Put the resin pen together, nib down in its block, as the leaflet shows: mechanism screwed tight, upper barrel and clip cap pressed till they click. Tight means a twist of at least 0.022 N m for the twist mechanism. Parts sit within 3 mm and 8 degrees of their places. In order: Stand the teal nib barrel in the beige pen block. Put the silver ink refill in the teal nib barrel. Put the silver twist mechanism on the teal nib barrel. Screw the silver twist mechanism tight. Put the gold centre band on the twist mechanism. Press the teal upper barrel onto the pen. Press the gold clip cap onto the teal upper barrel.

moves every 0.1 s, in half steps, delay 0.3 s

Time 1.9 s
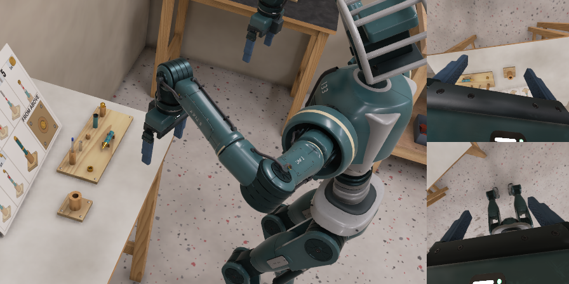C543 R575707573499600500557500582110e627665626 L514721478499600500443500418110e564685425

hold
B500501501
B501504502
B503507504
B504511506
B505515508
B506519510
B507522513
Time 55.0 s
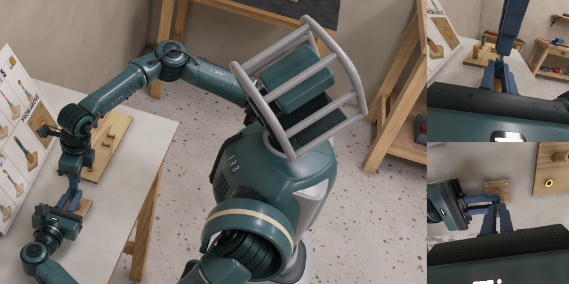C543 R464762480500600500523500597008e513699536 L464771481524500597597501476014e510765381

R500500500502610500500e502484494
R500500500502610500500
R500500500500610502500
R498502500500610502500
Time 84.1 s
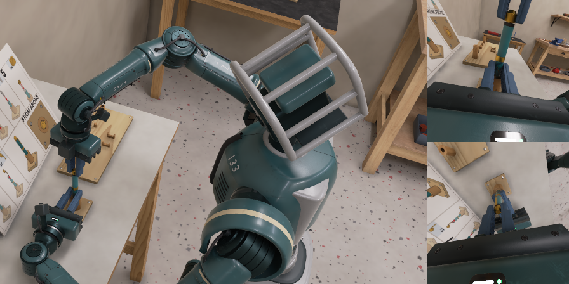C543 R464751480499600500590501456013e515688534 L464771481524500597597501476014e510765381

R500504500
R500494500
R498492500
hold
hold
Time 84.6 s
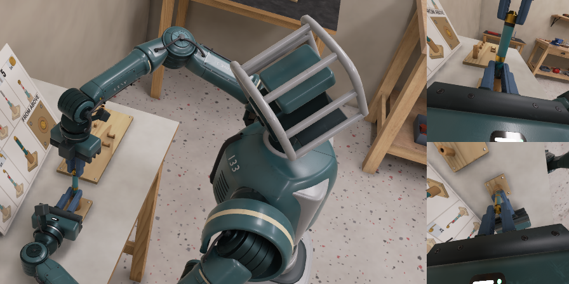C543 R464751480500600500590500456013e515688534 L464771481524500597597500476014e510765381

hold
R500500500
R500504500500500500530 L500504500498500500530
hold
hold
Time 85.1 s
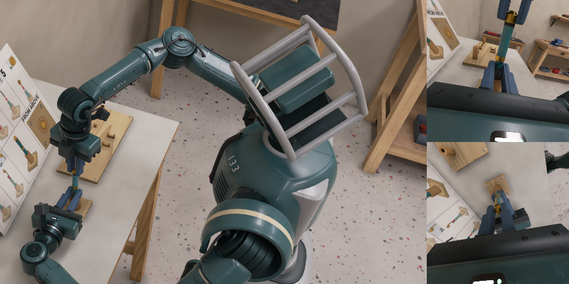C543 R464751480500600500590500456013e515687534 L464770481524500597597500476014e509765381

hold
hold
hold
R500498500 L500500496
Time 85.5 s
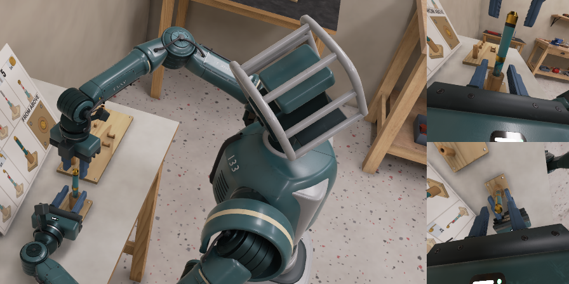C543 R464751480500600500590500456041e515688534 L464770481524500597597500476042e509765381

R500484500 L496500478
R500466502 L489498458
R506448508 L483490438
R516438516 L481480426
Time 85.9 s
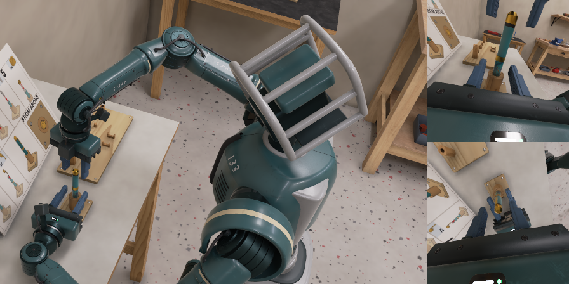C543 R464751480500600500590500456043e515688534 L464770480525500597597500475044e509765381

R526440521 L483476436
R533450527 L489480456
R531464525 L496488478
R522476520
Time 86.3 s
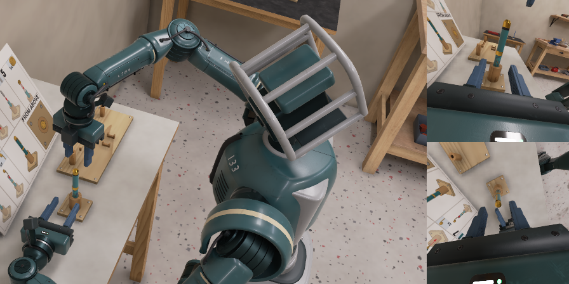C543 R466740482500600500590500456043e517683536 L460768467524501597597500476044e511763374

R512488510500500500500 L500500500
L498500500
hold
hold
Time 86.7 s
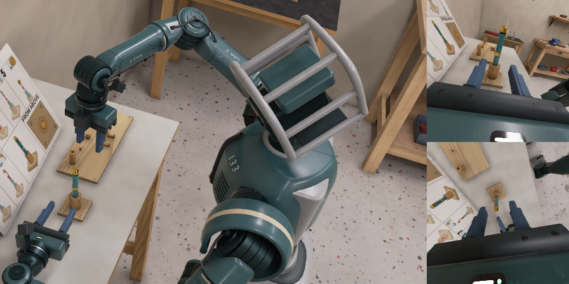C543 R472733487500600500590500456043e521678542 L460765463525501597597500475044e511761371

hold
hold
hold
hold
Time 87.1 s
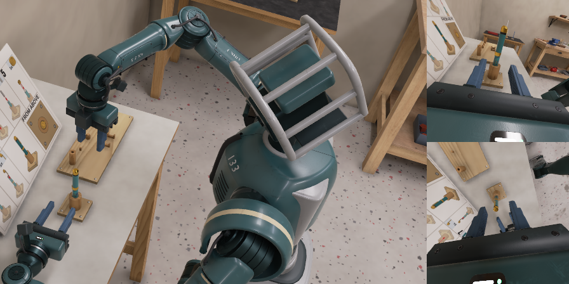C543 R472733487500600500590500456043e522678543 L459765463525500597597500475044e511761371

hold
hold
hold
hold
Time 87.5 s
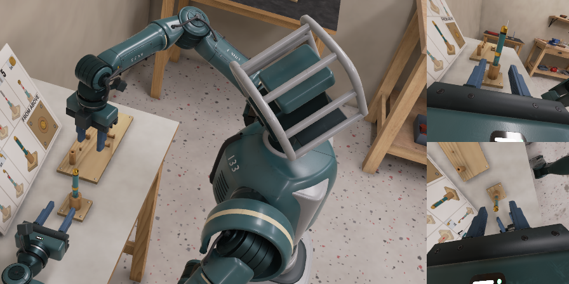C543 R472733487500600500590500456043e522678543 L459765463525500597597500475044e511761371

done
